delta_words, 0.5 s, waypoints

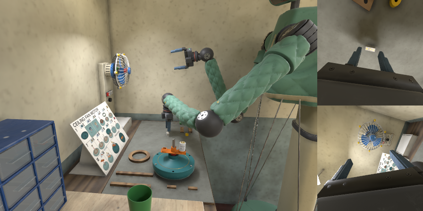R 103 56 1300, -97 17 19, 23 90 37, 110. L 64 518 1250, 0 100 0, 15 0 -99, 49. Base. Camera 1403, 0 27 96, 100 0 0

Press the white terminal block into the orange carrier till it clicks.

R right 0 L left 2 down 31 near 1 B500500500
